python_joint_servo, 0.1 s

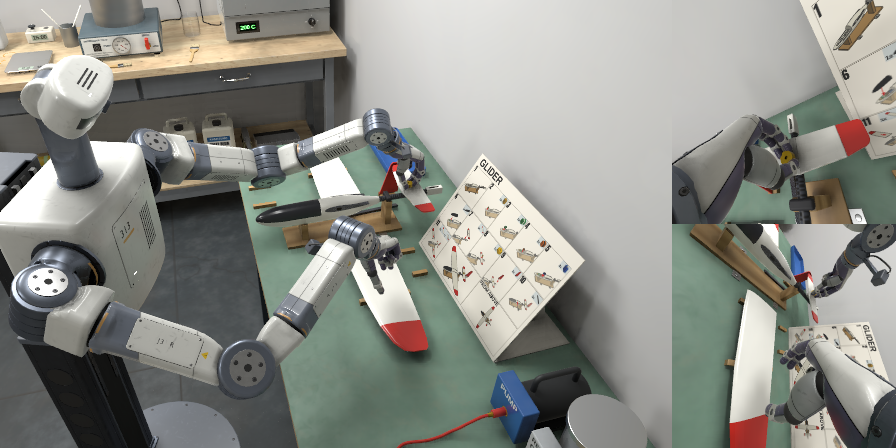R joints 66 4 -60 77 55 -68 -27, 615 122 119, 34 -6 -94, 15 99 -1, 64, tips 15 7 125, 23 86 125, 6 86 125, -10 40 66, -21 39 60. L joints 52 40 -18 73 22 -87 34, 673 492 131, -1 0 -100, -80 -60 0, 11, tips 23 -34 123, 23 -62 124, 5 -59 124, -10 -40 61, -21 -39 56. Torso joints 705. Base. Camera 600 -806 1000, -8 78 -62, 100 9 -1
right.servo_j([1.149, 0.070, -1.054, 1.338, 0.968, -1.185, -0.477])
right.gripper.move(0.064)
right.move_thumb(0.015, 0.007, 0.125)
right.move_index(0.023, 0.086, 0.125)
right.move_middle(0.006, 0.086, 0.125)
right.move_ring(-0.010, 0.040, 0.066)
right.move_little(-0.021, 0.039, 0.060)
left.servo_j([0.899, 0.695, -0.316, 1.266, 0.377, -1.517, 0.597])
left.gripper.move(0.011)
left.move_thumb(0.023, -0.034, 0.123)
left.move_index(0.023, -0.062, 0.124)
left.move_middle(0.005, -0.059, 0.124)
left.move_ring(-0.010, -0.040, 0.061)
left.move_little(-0.021, -0.039, 0.056)
torso.move(0.705)
base.move(0.000, 0.000, 0.000)

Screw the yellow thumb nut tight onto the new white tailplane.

right.servo_j([1.148, 0.069, -1.054, 1.336, 0.969, -1.184, -0.479])
right.move_little(-0.021, 0.039, 0.059)
left.servo_j([0.887, 0.714, -0.301, 1.271, 0.441, -1.474, 0.505])
left.gripper.move(0.000)
left.move_thumb(0.015, -0.057, 0.114)
left.move_index(0.022, -0.052, 0.121)
left.move_middle(0.006, -0.049, 0.119)
left.move_ring(-0.010, -0.040, 0.059)
left.move_little(-0.021, -0.039, 0.054)
